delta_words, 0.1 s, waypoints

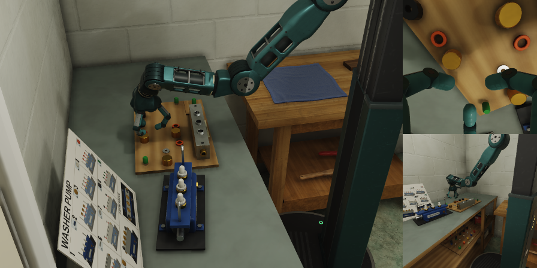R -193 853 1245, -2 100 0, 59 1 -80, 44, tips 0 -30 136, 26 15 137, -26 15 136. Base. Camera 934, -1 57 82, 100 2 0

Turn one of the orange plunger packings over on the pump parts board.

R left 11 down 11 away 23 tipaway 0 close 1t500500500i500500500m500499500 B500500500
